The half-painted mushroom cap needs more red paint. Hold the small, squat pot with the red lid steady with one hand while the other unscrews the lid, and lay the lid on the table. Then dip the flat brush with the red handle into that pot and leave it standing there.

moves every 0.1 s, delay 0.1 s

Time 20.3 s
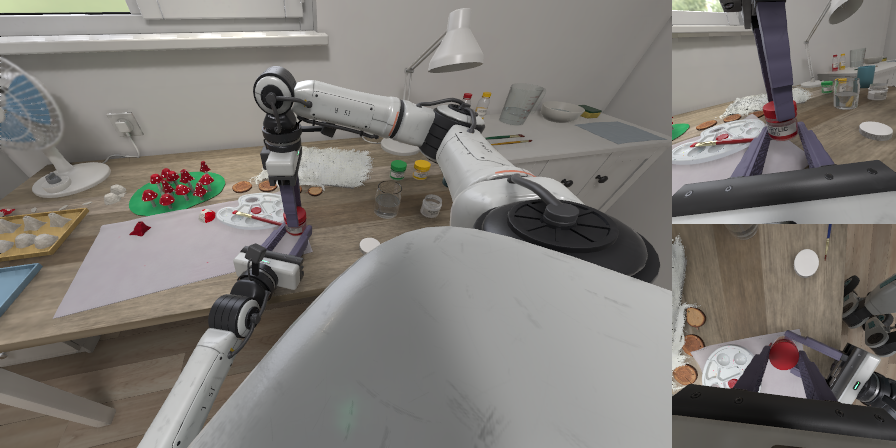C544 R475598357500600500519500402051e548546351 L476608360526517595596500474051e444596222

R501500500500448499500
R501501500500448499500e501498500
R501501500499448499500
R500501500500448499500
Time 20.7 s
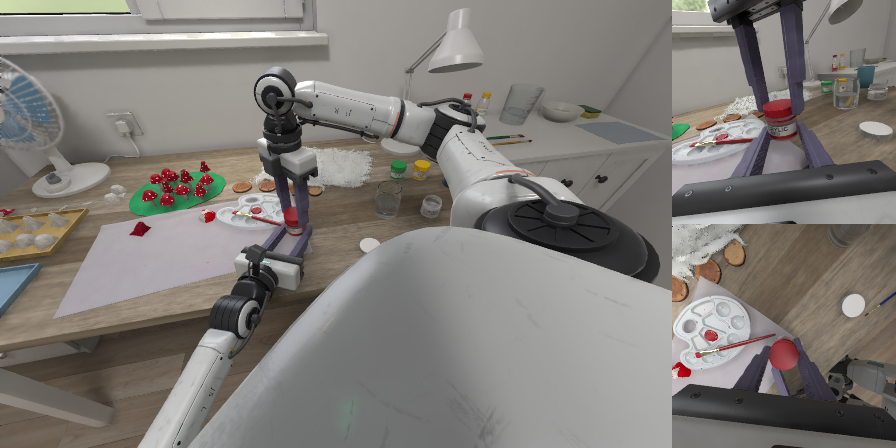C544 R475598357500600500584500445051e549546351 L476608360526517595596500473051e444596222

R500501500500448499500
R501501500500448499500
R501501500500448499500
R501501500500448499500
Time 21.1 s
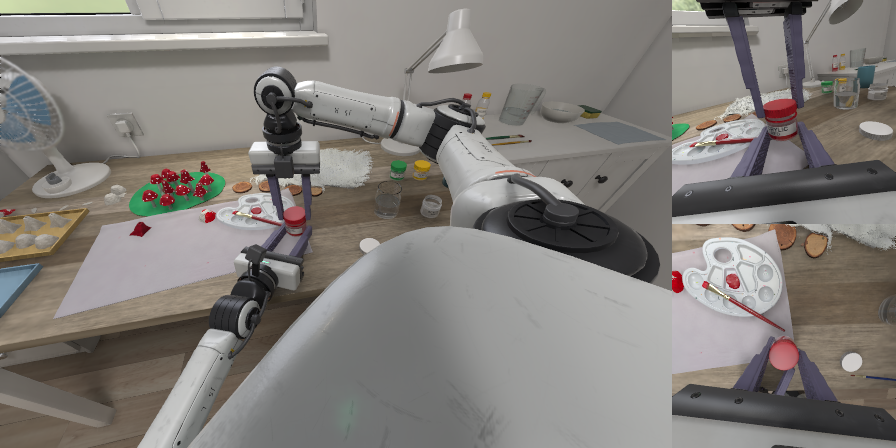C544 R475598357500600500598500522051e549546351 L476608360526517595596500474051e444596222

R500502500500449499500
R500502500500455500500
R500501500500464500500e502498500
R500498500500480500500
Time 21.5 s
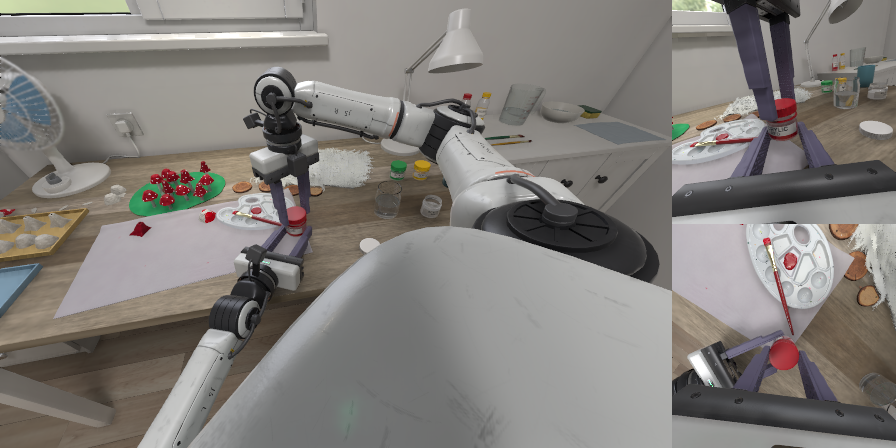C544 R475598357500600500562500578051e549546351 L476608360526517595596500473051e444596222

R500496500
R500495499500499500500
R500494500
R499496500
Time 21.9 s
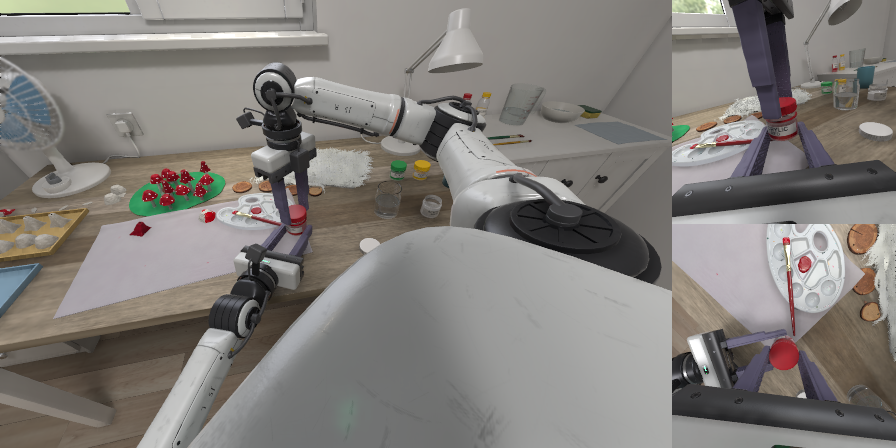C544 R476596357500600500558500582051e548545351 L476608360526517595596501473051e444596222

hold
hold
R500499500
R501498500
R503493501500502500500
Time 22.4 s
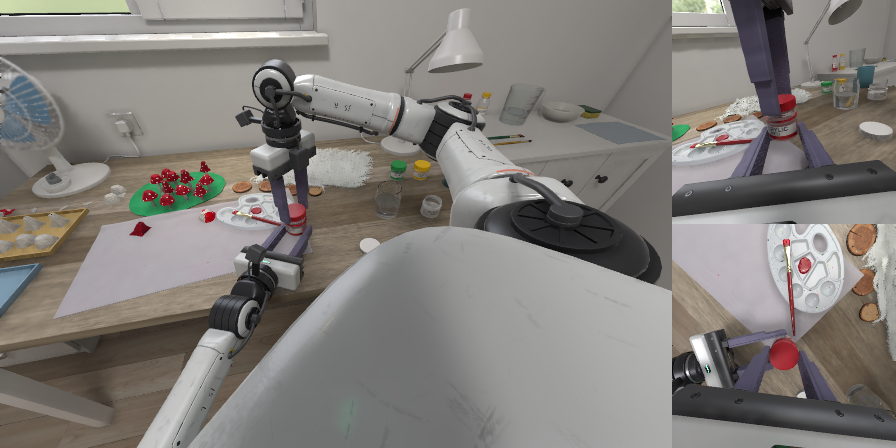C544 R475595357500600500558500582051e548545351 L476608360526517595596500473051e444596222

R508488503500505500500
R518492507500511500500
R528499511500518500500
R536504514500522500500
